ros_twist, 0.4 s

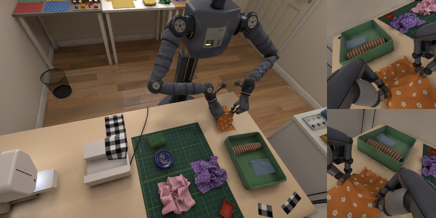R 427 12 815, -4 35 -93, 99 13 0, 0, tips 16 36 126, 17 51 125, 6 45 62, -10 43 56, -22 42 51. L 432 114 818, -5 -35 -94, -99 16 0, 0, tips 17 -38 125, 17 -50 125, 6 -45 63, -10 -43 56, -22 -42 51. Base. Camera 874 -573 1677, -54 23 -81, 28 96 8

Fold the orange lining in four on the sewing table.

right_twist: {linear: {x: 0.001, y: 0.012, z: 0.046}, angular: {x: 0.00, y: 0.00, z: 0.00}}
right_gripper: {position: 0.000}
right_thumb: {thumb_x: 0.000, thumb_y: 0.000, thumb_z: 0.000}
right_index: {index_x: 0.000, index_y: 0.000, index_z: 0.000}
right_middle: {middle_x: 0.000, middle_y: 0.000, middle_z: 0.000}
right_ring: {ring_x: 0.000, ring_y: 0.000, ring_z: 0.000}
right_little: {little_x: 0.000, little_y: 0.000, little_z: 0.000}
left_twist: {linear: {x: 0.001, y: 0.014, z: 0.043}, angular: {x: 0.00, y: 0.00, z: 0.00}}
left_gripper: {position: 0.000}
left_thumb: {thumb_x: 0.000, thumb_y: 0.000, thumb_z: 0.000}
left_index: {index_x: 0.000, index_y: 0.000, index_z: 0.000}
left_middle: {middle_x: 0.000, middle_y: 0.000, middle_z: 0.000}
left_ring: {ring_x: 0.000, ring_y: 0.000, ring_z: 0.000}
left_little: {little_x: 0.000, little_y: 0.000, little_z: 0.000}
cmd_vel: {linear: {x: 0.000, y: 0.000}, angular: {z: 0.000}}
